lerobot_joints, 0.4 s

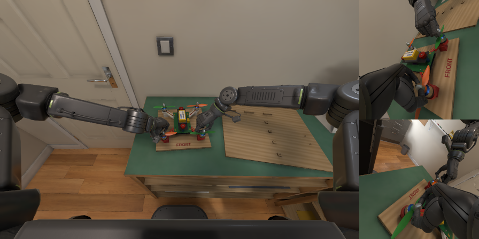R joints 100 42 -120 99 132 -49 -74, 456 -110 91, 0 -2 -100, -29 96 -2, 4, tips 15 27 90, 16 51 92, 5 37 59, -8 33 53, -18 33 47. L joints 105 41 -127 127 43 -45 74, 442 80 90, -1 2 -100, -82 57 2, 4, tips 16 -28 90, 15 -52 92, 5 -37 58, -8 -34 52, -18 -33 47. Torso joints 760. Base. Head 0 50. Camera 131 1 566, 64 0 -77, 0 -100 0
{"right_j1.pos": 100.0, "right_j2.pos": 41.9, "right_j3.pos": -120.2, "right_j4.pos": 99.1, "right_j5.pos": 132.4, "right_j6.pos": -48.7, "right_j7.pos": -73.8, "right_grip.pos": 6, "right_thumb_x.pos": 14.6, "right_thumb_y.pos": 26.5, "right_thumb_z.pos": 89.8, "right_index_x.pos": 15.5, "right_index_y.pos": 50.5, "right_index_z.pos": 91.6, "right_middle_x.pos": 5.2, "right_middle_y.pos": 36.7, "right_middle_z.pos": 59.1, "right_ring_x.pos": -8.2, "right_ring_y.pos": 33.4, "right_ring_z.pos": 52.7, "right_little_x.pos": -17.7, "right_little_y.pos": 33.4, "right_little_z.pos": 47.4, "left_j1.pos": 105.3, "left_j2.pos": 40.9, "left_j3.pos": -126.5, "left_j4.pos": 127.1, "left_j5.pos": 43.2, "left_j6.pos": -44.7, "left_j7.pos": 74.1, "left_grip.pos": 5, "left_thumb_x.pos": 15.7, "left_thumb_y.pos": -28.0, "left_thumb_z.pos": 89.6, "left_index_x.pos": 14.9, "left_index_y.pos": -52.3, "left_index_z.pos": 91.8, "left_middle_x.pos": 5.4, "left_middle_y.pos": -36.7, "left_middle_z.pos": 57.8, "left_ring_x.pos": -8.3, "left_ring_y.pos": -33.7, "left_ring_z.pos": 51.7, "left_little_x.pos": -17.9, "left_little_y.pos": -33.3, "left_little_z.pos": 46.7, "t1.pos": 760.3, "forward.pos": 0.0, "left.pos": 0.0, "turn_left.pos": 0.0, "pan.pos": 0.1, "tilt.pos": 49.9}

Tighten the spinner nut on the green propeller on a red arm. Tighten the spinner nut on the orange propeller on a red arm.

{"right_j1.pos": 113.5, "right_j2.pos": 43.5, "right_j3.pos": -137.6, "right_j4.pos": 114.8, "right_j5.pos": 105.0, "right_j6.pos": -19.3, "right_j7.pos": -16.0, "right_grip.pos": 0, "right_thumb_x.pos": 15.4, "right_thumb_y.pos": 36.6, "right_thumb_z.pos": 85.5, "right_index_x.pos": 17.3, "right_index_y.pos": 39.5, "right_index_z.pos": 85.4, "right_middle_x.pos": 5.2, "right_middle_y.pos": 36.7, "right_middle_z.pos": 56.1, "right_ring_x.pos": -8.2, "right_ring_y.pos": 33.5, "right_ring_z.pos": 50.1, "right_little_x.pos": -17.4, "right_little_y.pos": 33.4, "right_little_z.pos": 44.8, "left_j1.pos": 109.2, "left_j2.pos": 41.1, "left_j3.pos": -131.9, "left_j4.pos": 116.1, "left_j5.pos": 95.8, "left_j6.pos": -21.0, "left_j7.pos": -6.8, "left_grip.pos": 0, "left_thumb_x.pos": 16.2, "left_thumb_y.pos": -37.3, "left_thumb_z.pos": 85.3, "left_index_x.pos": 17.9, "left_index_y.pos": -39.3, "left_index_z.pos": 84.8, "left_middle_x.pos": 5.4, "left_middle_y.pos": -36.7, "left_middle_z.pos": 54.8, "left_ring_x.pos": -8.2, "left_ring_y.pos": -33.6, "left_ring_z.pos": 48.5, "left_little_x.pos": -18.0, "left_little_y.pos": -34.4, "left_little_z.pos": 43.5, "t1.pos": 759.5, "forward.pos": 0.0, "left.pos": 0.0, "turn_left.pos": 0.0, "pan.pos": 0.1, "tilt.pos": 49.9}
